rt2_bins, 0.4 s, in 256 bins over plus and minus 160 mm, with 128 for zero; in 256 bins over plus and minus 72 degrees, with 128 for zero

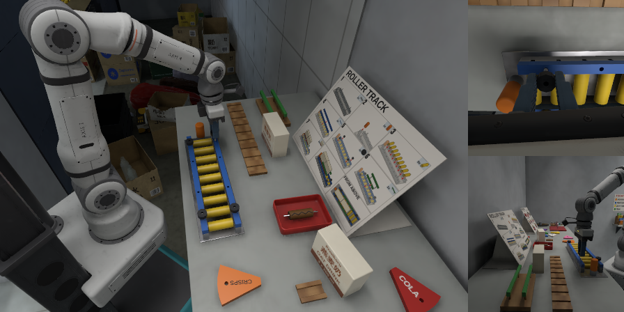R 423 -116 87, 0 0 -100, -63 -78 0, 23. Base. Camera -152 -588 683, 60 41 -69, 56 -83 -1

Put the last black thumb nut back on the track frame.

0 128 129 125 128 129 131 224 128 128 128
